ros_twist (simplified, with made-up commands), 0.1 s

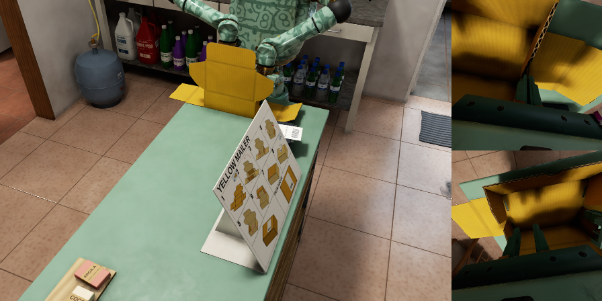R 495 -49 104, 21 1 -98, -5 100 0, 26. L 523 117 46, 27 -1 -96, 2 100 0, 2. Base. Camera 1843 491 950, -71 -28 -65, -37 93 1

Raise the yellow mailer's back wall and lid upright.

right_twist: {linear: {x: -0.011, y: -0.171, z: -0.036}, angular: {x: 0.05, y: -0.62, z: 0.00}}
right_gripper: {position: 0.020}
left_twist: {linear: {x: 0.000, y: 0.000, z: 0.000}, angular: {x: 0.00, y: 0.00, z: 0.00}}
left_gripper: {position: 0.000}
cmd_vel: {linear: {x: 0.000, y: 0.000}, angular: {z: 0.00}}
